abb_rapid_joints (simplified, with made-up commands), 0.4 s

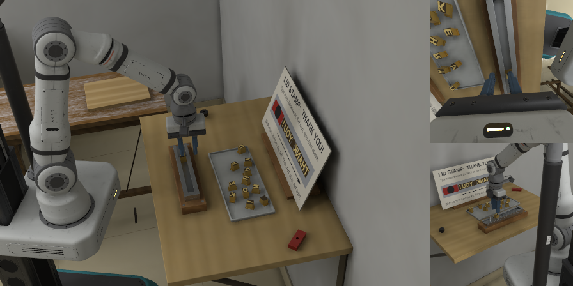R joints -25 7 125 0 48 -80, 411 161 85, 0 0 -100, -97 -24 -1, 28. Torso joints 413. Camera 725 -1154 1242, -13 75 -64, 99 13 -5
MoveAbsJ [-24.5,6.8,125.0,0.2,48.0,-79.7], v10, fine, tool0;
g_MoveTo 28.2;
Set_torso [413.1];

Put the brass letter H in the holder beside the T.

MoveAbsJ [-16.1,18.7,109.8,-0.3,51.2,-64.4], v300, fine, tool0;
